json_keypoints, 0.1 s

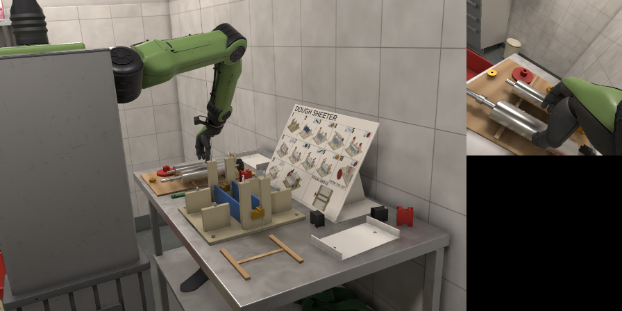R 470 -505 93, 0 9 -100, 100 -2 0, 48, tips 15 15 124, 21 78 125, 4 78 125, -13 79 121. Base. Camera -925 20 533, 87 -40 -28, -43 -90 -6
{"arm": {"points": [469.1, -515.5, 212.4, 435.5, -504.0, 92.8, 503.6, -505.2, 92.9], "thumb": [14.8, 15.2, 124.4], "index": [21.0, 78.3, 125.1], "middle": [4.0, 78.3, 125.1], "ring": [-12.7, 78.9, 121.3]}, "base": [0.0, 0.0, 0.000]}

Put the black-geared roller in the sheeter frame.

{"arm": {"points": [468.6, -515.4, 210.3, 434.9, -504.0, 90.7, 503.3, -505.2, 90.8], "thumb": [15.0, 14.9, 124.4], "index": [20.9, 78.4, 124.9], "middle": [4.0, 78.4, 125.1], "ring": [-12.7, 79.1, 121.3]}}
